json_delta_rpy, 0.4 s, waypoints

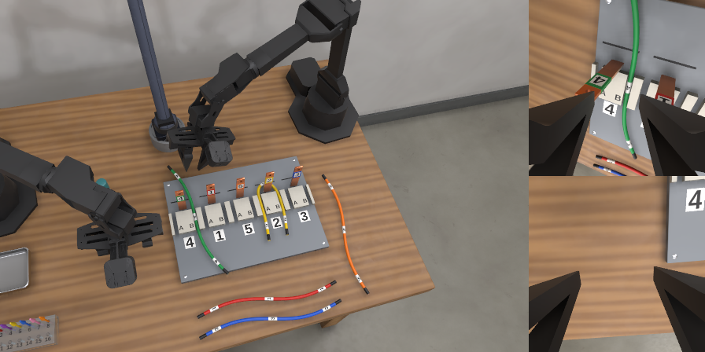R 363 -152 171, 1 0 -100, 13 99 0, 49. L 206 25 151, 21 -32 -92, -1 94 -33, 30. Camera 706 -56 999, -43 24 -87, 36 93 8

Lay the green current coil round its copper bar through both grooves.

{"right": {"position": {"x": -102.9, "y": 74.0, "z": -7.3}, "rotation": {"roll": 0.5, "pitch": -1.4, "yaw": 10.8}, "grip": 1.00}, "left": {"position": {"x": 34.0, "y": 104.7, "z": 17.5}, "rotation": {"roll": 13.7, "pitch": 7.5, "yaw": -0.6}}}
